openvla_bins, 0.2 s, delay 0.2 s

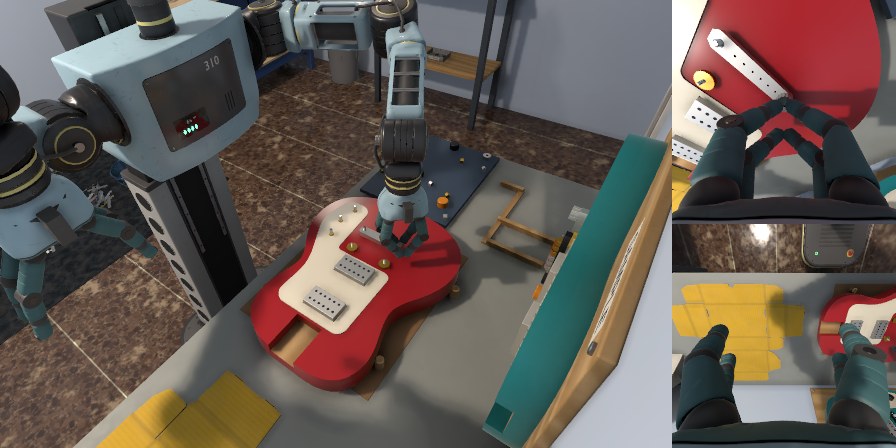R -278 61 482, 7 70 71, 60 -60 53, 112, tips 19 -66 131, 19 66 131, -19 66 131, -19 -66 131. L 123 38 806, 8 76 64, 99 -13 3, 2, tips 19 9 132, 19 -9 132, -19 -7 132, -19 7 132. Base. Camera 684, -7 -71 -71

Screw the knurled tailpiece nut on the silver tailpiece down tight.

128 128 128 128 128 128 255 128 128 128 128 128 128 128 128 128 128 128 128 123 126 131 135 187 187 0 128 123 124 128 135 121 128 134 120 128 122 120 128 128 128
